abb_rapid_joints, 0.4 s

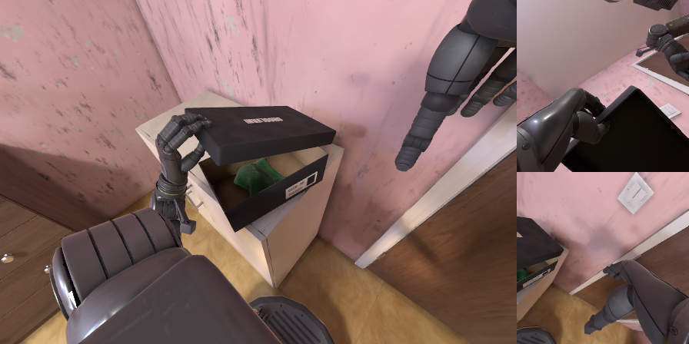R joints 141 10 -79 104 -83 100 -86, 365 52 344, 0 0 -100, 100 0 0, 96, tips 15 -12 123, 21 106 124, 4 106 125, -13 107 122, -28 104 102. L joints -17 -3 56 140 161 -46 -104, 268 363 268, 94 -16 30, 31 1 -95, 1, tips 16 -41 121, 22 -57 124, 4 -56 123, -12 -56 120, -28 -57 108. Torso joints 185. Camera 129 58 484, 42 50 -76, 68 -72 -11
T_ROB_R: MoveAbsJ [140.6,10.2,-79.0,103.6,-82.8,100.3,-85.6], vmax, fine, tool0;
T_ROB_R: g_MoveTo 96.0;
T_ROB_R: Set_thumb [14.9,-12.0,123.1];
T_ROB_R: Set_index [21.1,105.6,124.2];
T_ROB_R: Set_middle [3.9,106.3,125.3];
T_ROB_R: Set_ring [-12.6,106.7,121.6];
T_ROB_R: Set_little [-28.2,104.3,102.2];
T_ROB_L: MoveAbsJ [-16.6,-2.9,56.1,139.6,160.8,-46.0,-104.4], vmax, fine, tool0;
T_ROB_L: g_MoveTo 0.6;
T_ROB_L: Set_thumb [15.9,-41.3,121.3];
T_ROB_L: Set_index [21.5,-57.4,123.8];
T_ROB_L: Set_middle [4.5,-56.4,123.3];
T_ROB_L: Set_ring [-12.4,-56.2,120.0];
T_ROB_L: Set_little [-27.6,-57.1,108.2];
Set_torso [185.3];

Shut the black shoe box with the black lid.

T_ROB_L: MoveAbsJ [-18.0,-2.8,54.6,138.2,163.1,-47.3,-107.9], vmax, fine, tool0;
T_ROB_L: g_MoveTo 0.0;
T_ROB_L: Set_thumb [13.3,-51.6,117.1];
T_ROB_L: Set_index [20.5,-47.4,119.8];
T_ROB_L: Set_middle [4.9,-54.9,121.6];
T_ROB_L: Set_ring [-12.0,-52.4,118.2];
T_ROB_L: Set_little [-27.2,-54.6,107.6];
